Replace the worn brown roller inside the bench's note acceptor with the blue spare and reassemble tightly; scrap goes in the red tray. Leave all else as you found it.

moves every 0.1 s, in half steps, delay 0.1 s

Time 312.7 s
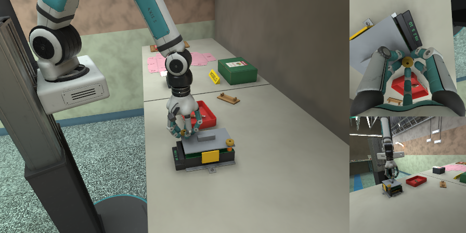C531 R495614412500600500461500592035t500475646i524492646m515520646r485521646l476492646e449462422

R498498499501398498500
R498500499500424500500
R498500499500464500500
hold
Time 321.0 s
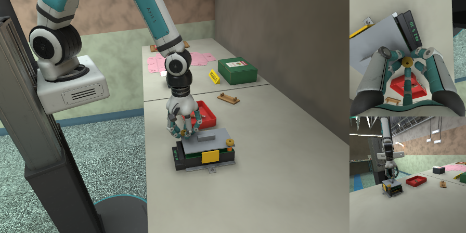C531 R495615412500600500458500591035t500474647i524492646m515521646r486520646l476492647e449462422

R500500500500398500500
R500498500500430500500
R497498501501472498500
hold
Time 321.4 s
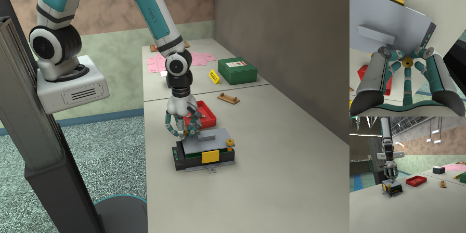C531 R495615412500600500409500542035t500474647i524492646m515521646r486520646l476492647e449462422

R498498499
Rt500502500i499500500r500499500l501500500
Rt500505499i496501500m498497500r502497500l504501500
Rt500506500i493502500m496494501r503496500l505501500
Rt500505500i495502500m495492500r503496500l505502500
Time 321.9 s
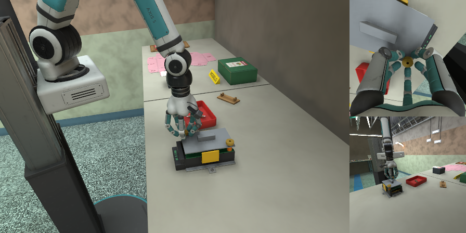C531 R495615412500600500409500542033t500476647i523492647m515520646r486520647l476492647e449462422

Rt500505500i495502500m497496500r503496500l505502500
Rt500501500i495502500r503496500l505502500
Rt500502499i497501499m497496498r501498499l503501499
Rt500506497i492502495m494491495r504494496l508502495
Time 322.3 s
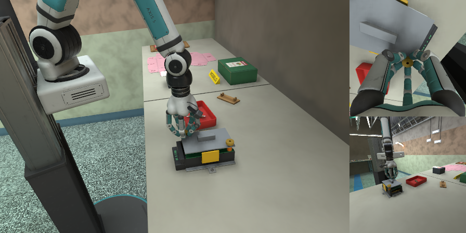C531 R495615412500600500409500542023t500480647i518494648m512516647r489515647l481494648e449461422

R497500501500502500500t500509495i489503493m492489493r506492494l511503493
R498500499500536500500
R498498499500578500500t500508496
R498498499500600500500
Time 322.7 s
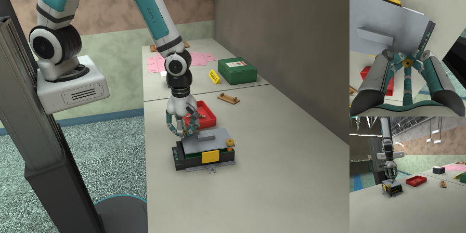C531 R495615412500600500419500559021t500481646i517494646m511515647r489515646l482494646e449462422

R497498501500606500500t500509496i488504494m492489493r506491495l512504494
R497498501500606500500t500510495i487504493m490487492r507490493l513505493
R498498499500606500500t500511494i486505492m490487491r508489493l514505492
R498498499500606500500
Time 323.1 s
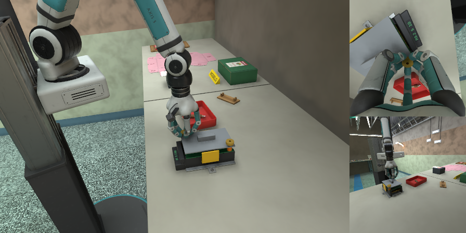C531 R495615412500600500484500599021t500481646i517494646m511515647r489514646l482494646e449462422

R498498499500606500500
R498496499500606500500t500510495i486504492
R497496501500606500500
R497498501500606500500
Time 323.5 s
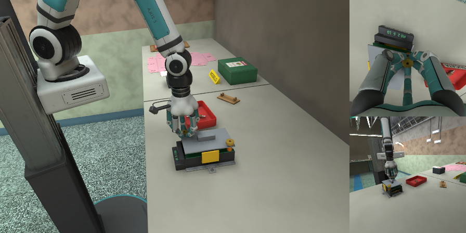C531 R495615412500600500560500580021t500482646i517495646m511515647r489515646l482494646e450462422

R498498499501606498500
R498496499501606498500
R497496501500606500500
R497498501502606501500
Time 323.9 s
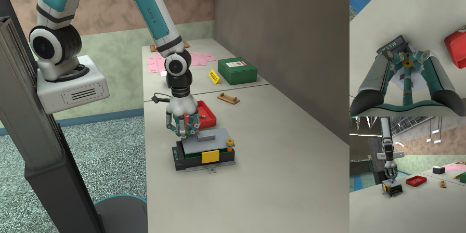C531 R495615412500600500600500504021t500482646i517495646m511515647r489515646l482494646e450462422

R496496498502606501500
R496496498500606500500
R497496501500606500500
R497496501500606500500
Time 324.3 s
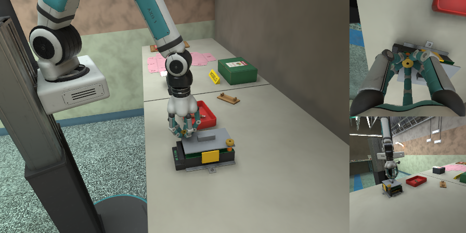C531 R495615412500600500579500439021t500482646i517495646m511515647r490515646l482494646e450462422

R497496501500606500500
R497496501500606500500
R497496501500606500500
R497496501500606500500
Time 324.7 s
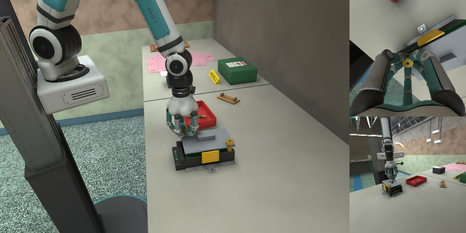C531 R495615412500600500511500401021t500482646i517495646m511515647r490515646l482494646e450462422

R497496501501606498500
R496496500501606498500i486503492m489488491
R497496501500606500500
R497496501500606500500
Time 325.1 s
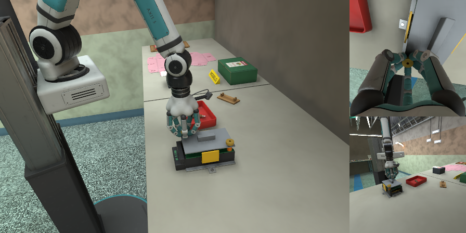C531 R495615412500600500437501422021t500482646i517494646m511515647r490515646l482494646e449462422

R497496501500606500500
R497496501500606500500
R497496501500586500500
R497496501500544500500
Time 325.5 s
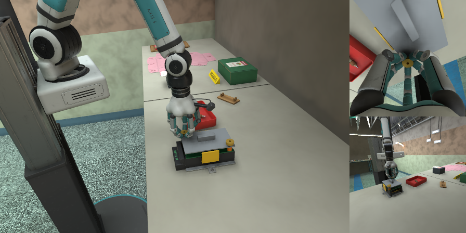C531 R495615412500600500401500489021t500482646i517494646m511515647r490515646l482494646e450462422

hold
hold
R497496501500498500500t500508496i489503494m491490493r506491495l511504494
R497496501500494500500t500503499i496501498m496496498r502497498l504502498
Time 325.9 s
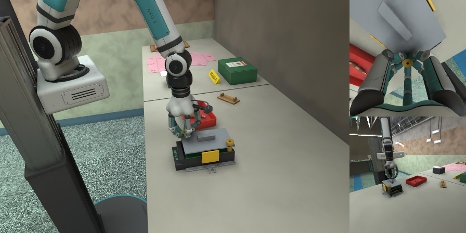C531 R495615412500600500400500500021t500482646i517494646m511515647r490515646l482494646e450462422

R497496501500488500500t500499500i501500500m500501500r500501500l499500500
R498496499500478500500r500501500
R498498499500446500500m501500500r500501500l499500500
R498498499500414500500t500499499i500499499m501500499
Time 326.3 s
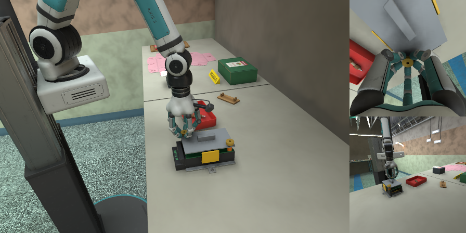C531 R495615412500600500401500485024t500480647i519494647m512516647r489516646l480493647e450462422

R497498501500400500500t500497499i502498499m502502499r499502499l498499499
R497498501501398498500t500495500i504497500m503505500r497504500l496499500
R498498499501396498500t500495500r497505500
R498498499500396500500t500497501i503499501r497503501
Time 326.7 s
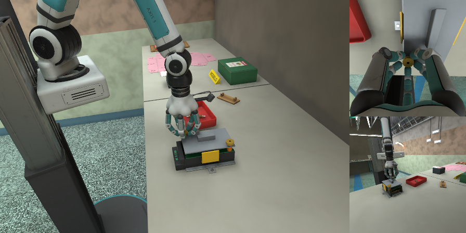C531 R495615412500600500437500422030t500476646i522492646m514519646r487518646l478493646e449462422

R498500499500396500500t500499500
R498500499500396500500l499500500
R498498499500396500500
R498498499500396500500
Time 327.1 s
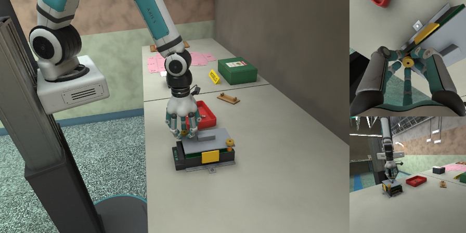C531 R495615412500600500510500401035t500474646i524492647m515521647r485520647l477492646e449462422

R498498499500396500500
R498498499500396500500
R500498500500396500500
R500500500500396500500
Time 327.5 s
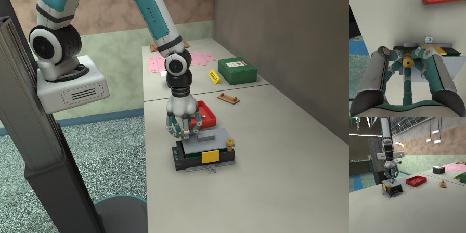C531 R495615412500600500577500437035t500474646i524492647m515521647r485520647l476492646e449462422

R497500501500396500500
R497498501500396500500
R498498499500396500500
R498498499500396500500
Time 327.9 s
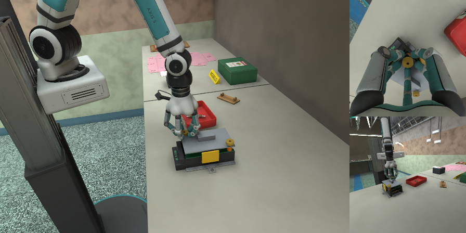C531 R495615412500600500600500510035t500474646i524492647m515521647r485520647l476492646e449462422

R498498499500396500500
R498498499500396500500
R498500499500396500500
R498500499500396500500
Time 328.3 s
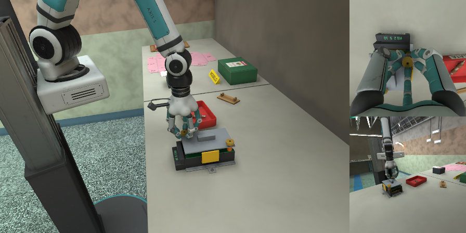C531 R495615412500600500564500577035t500474646i524492647m515521647r485520647l476492646e449462422

R500498500501396498500
R500498500501396498500
R497498501500396500500
R497500501498396499500
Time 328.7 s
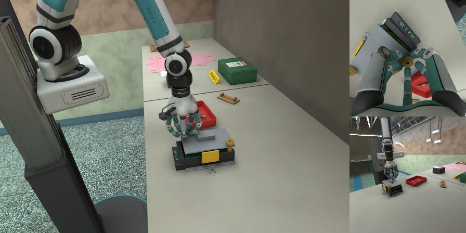C531 R495615412500600500491500600035t500474646i524492647m515521647r485520647l476492646e449462422

R498498499498396499500
R498498499500396500500
R498498499500396500500
R498500499500422500500
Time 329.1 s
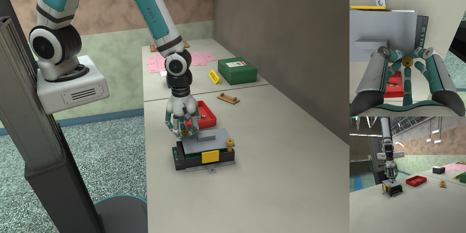C531 R495615412500600500423500564035t500474646i524492647m515521647r485520647l476492646e449462422

R498498499500464500500
hold
hold
R497500501i499501500m499499500r501500500
Rt500504500i496502500m497496500r503497500l503501500
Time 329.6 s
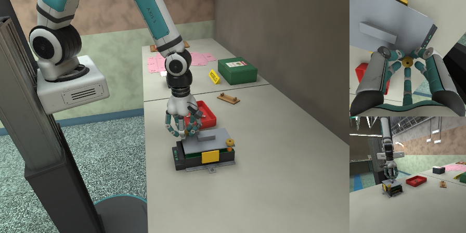C531 R495615412500600500409500542035t500474646i524492647m515521647r485520647l476492646e449462422

Rt500507500i495502500m497495500r503496500l504501500
R498498499t500508500i495502500m496495500r503496500l504501500
Rt500505500i494502500m496495500r503495500l505501500
Rt500499500r503495500l505501500
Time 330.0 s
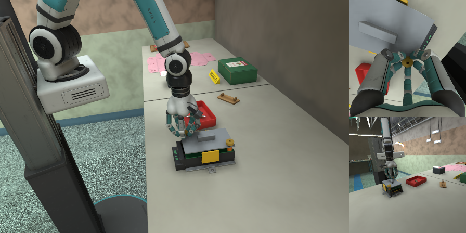C531 R495615412500600500409500542024t500480647i520494647m511516647r488517647l480494647e449462422

Ri499500499m499498499r501499499l505502500
Rt500504498i494501497m497496497r503496497l503501498
Rt500509496i489504494m493491494r506492494l509503495
Rt500511496i486505493m492489493r508490494l510504493
Rt500509496
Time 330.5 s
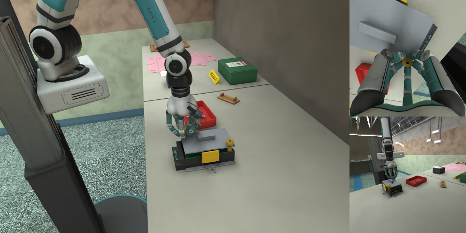C531 R495615412500600500409500542021t500481646i518494647m510514647r489515646l482494647e449462422

R498498499500528500500
R497498501500570500500l510503495
R497498501500596500500r507490494l510502495
R498498499500604500500
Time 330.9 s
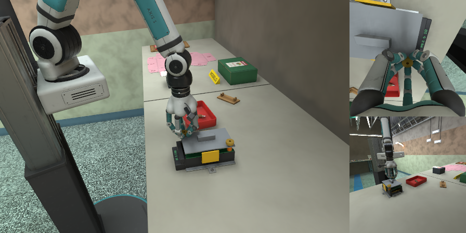C531 R495615412500600500436500577021t500481647i518494647m510514647r489515647l482495646e450462422

R498498499500606500500t500510495i485506492m490488492r509487492l513503494
R498498499500606500500t500511495i484506491m489487491r510486491l514503493
R498498499501606498500
R498498499501606498500t500511494m490487491l514503492
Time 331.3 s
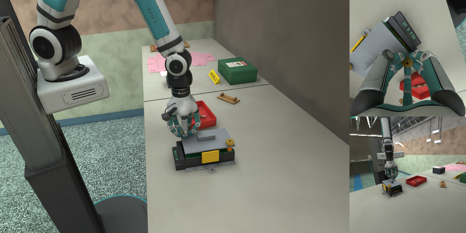C531 R495615412500600500500500600020t500482647i517494647m510514647r489515647l482495646e450462422

R498498499500606500500
R498498499500606500500
R498498499500606500500
R498498499500606500500
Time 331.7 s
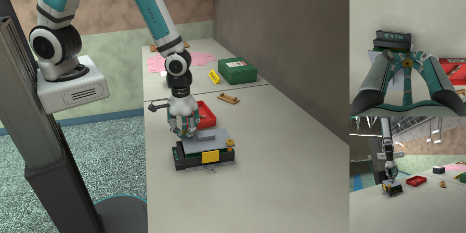C531 R495615412500600500571500570020t500482646i517494647m510514647r488515647l482495646e450462422

R498498499500604500500
R496498498500604500500
R496496498501606498500
R496496498501606498500
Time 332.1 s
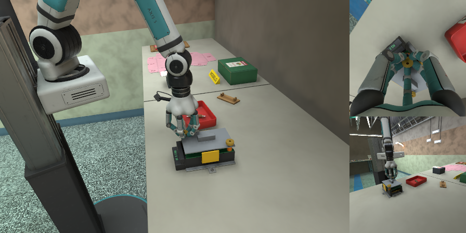C531 R495615412500600500600500499020t500482646i518494647m510514647r489515647l482495646e450462422

R496498498500606500500r511487490l513503493
R496498500502606501500
R496496500502606501500
R496496500500606500500
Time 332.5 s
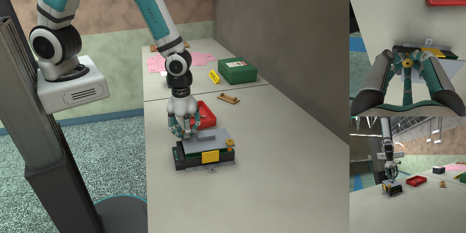C531 R495615412500600500562500421020t500482646i518494647m510514647r489515646l482495646e450462422

R496496500500606500500
R496496500500606500500
R497496501500606500500
R497496501500606500500i484507490m489487491r511487491l513502494
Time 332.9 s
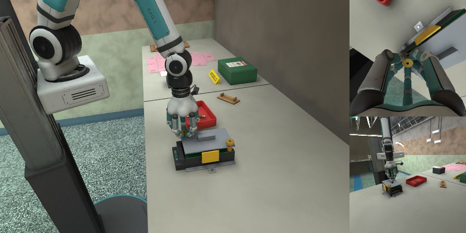C531 R495615412500600500487500401020t500482646i518494647m510514647r489515646l482495646e450462422

R497496501500606500500
R497496501500606500500
R497496501500606500500
R497496501500604500500
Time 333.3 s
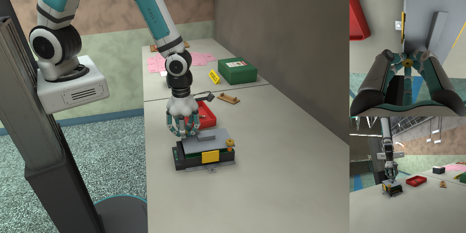C531 R495615412500600500420500440020t500482646i518495647m510514647r489515646l482495646e450462422

R497496501500604500500
R497496501500594500500
R497496501500554500500
hold
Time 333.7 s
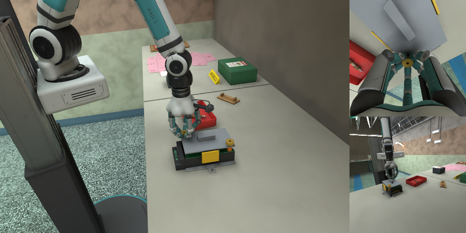C531 R495615412500600500400500496020t500482646i518495647m510514647r489515646l482495646e450462422

hold
Rt500510495i485506491m489488491r510488492l511502494
R497496501500496500500t500505498i493503497m495494497r505494497l505501498
R497496501500488500500t500499500i500500501m501500500r500501500l499500500
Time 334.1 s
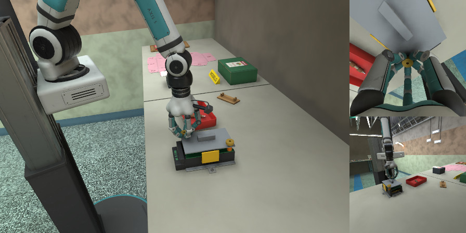C531 R495615412500600500400500498020t500482646i518495647m510514647r489515646l482495646e450462422

R497496501501478498500i501500500
R497498501501446498500m501500499r500501499
R497498501500414500500t500500499i500500498m500500499r500501499l499500499
R498498499500400500500t500499499i501499499m501501499r499501500l498499500
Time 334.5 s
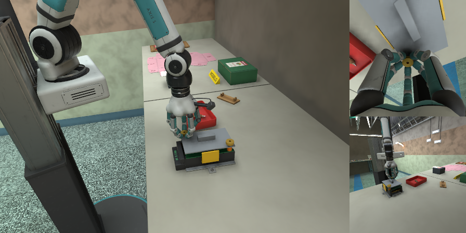C531 R495615412500600500405500468024t500479647i520495648m511516647r488517647l481494647e449462422

R498498499500396500500t500495499i506497499m504505499r497504500l495498500
R498498499500396500500t500494500m505505499
R498500499500396500500t500496500i504498500m504504500
R500500500500396500500i501499500m501502500
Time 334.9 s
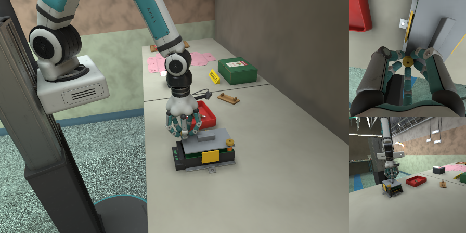C531 R495615412500600500455500411034t500475646i524492646m515520646r486520646l477493646e449462422

R500498500500396500500
R498498499500396500500m499500500
R498498499500396500500
R497500501500396500500
